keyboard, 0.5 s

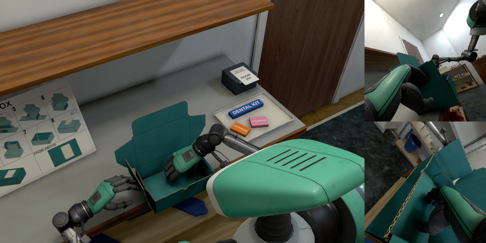R -9 1093 837, -15 96 23, -87 -2 -49, 58, tips 11 15 124, 18 90 124, 4 85 125, -12 86 121, -28 88 109. L -168 1027 706, 76 51 40, -36 85 -39, 43, tips 15 -17 124, 22 -75 126, 4 -76 125, -12 -77 122, -27 -79 109. Base. Camera 1110, 0 70 71, 100 1 0

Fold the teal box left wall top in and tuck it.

R> z5 L> d38 r1 w33 i3 e3 j9 z3 thumb 0 1 0 index -1 -1 0 middle 0 -1 0 ring 0 -1 0
